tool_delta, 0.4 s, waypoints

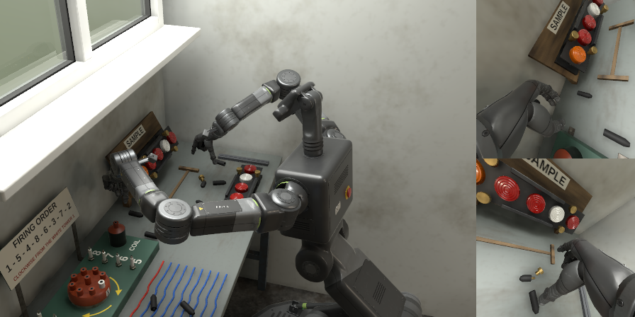R -116 1006 1718, -2 100 1, -78 -2 63, 70, tips 15 -11 123, 16 105 124, 6 43 75, -9 40 66, -21 39 59. L -374 980 1397, 0 100 0, 53 0 -85, 35, tips 14 -22 124, 24 -72 126, 6 -72 125, -10 -40 66, -22 -39 59. Base. Camera 1132, 1 51 86, 100 -2 0

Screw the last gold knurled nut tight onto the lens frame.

R499505507495497484478t500516501i499485501m500500500r500500501l500500500 L500500500500500500501t500500500m499500501r500500500l500500499 B500500500
